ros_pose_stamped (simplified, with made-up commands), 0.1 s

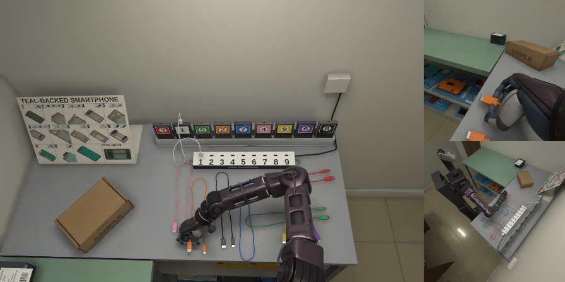R 427 -222 25, -13 53 -84, 97 23 0, 5, tips 15 26 90, 16 50 92, 6 37 57, -8 33 51, -18 33 46. Base. Camera 160 25 1240, 23 -47 -85, -95 -31 -8
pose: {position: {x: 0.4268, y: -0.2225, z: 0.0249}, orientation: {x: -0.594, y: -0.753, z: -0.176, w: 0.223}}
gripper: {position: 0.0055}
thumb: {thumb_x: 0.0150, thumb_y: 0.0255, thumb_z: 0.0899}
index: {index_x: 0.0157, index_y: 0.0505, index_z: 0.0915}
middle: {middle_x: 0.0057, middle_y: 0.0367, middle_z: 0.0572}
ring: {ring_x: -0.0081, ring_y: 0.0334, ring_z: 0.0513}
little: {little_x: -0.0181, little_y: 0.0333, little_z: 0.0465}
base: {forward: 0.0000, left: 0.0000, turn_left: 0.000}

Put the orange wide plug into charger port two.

pose: {position: {x: 0.4270, y: -0.2258, z: 0.0274}, orientation: {x: -0.596, y: -0.754, z: -0.171, w: 0.216}}
gripper: {position: 0.0000}
thumb: {thumb_x: 0.0154, thumb_y: 0.0279, thumb_z: 0.0888}
index: {index_x: 0.0157, index_y: 0.0464, index_z: 0.0905}
middle: {middle_x: 0.0056, middle_y: 0.0367, middle_z: 0.0566}
ring: {ring_x: -0.0082, ring_y: 0.0335, ring_z: 0.0510}
little: {little_x: -0.0181, little_y: 0.0343, little_z: 0.0452}
